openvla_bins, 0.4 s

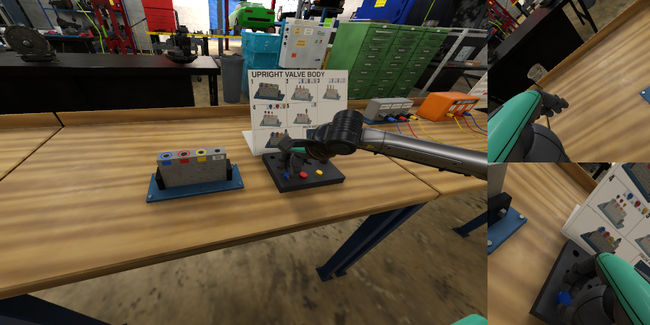R 132 34 500, -5 77 63, -24 -62 74, 13, tips 15 32 124, 25 61 125, 6 61 125, -9 40 59, -21 40 54. L -397 -83 204, -5 77 63, 25 62 -74, 96, tips 15 12 123, 21 -106 124, 4 -106 125, -13 -107 122, -28 -104 102. Base. Head -15 28. Camera 386, 5 -77 -63

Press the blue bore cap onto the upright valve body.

103 92 96 128 128 128 1 128 128 128 128 128 128 128 128 128 128 128 127 128 129 127 128 128 128 128 128 128 255 128 128 128 128 128 128 128 128 128 128 128 128 128 128 128 128 128 128 128 128
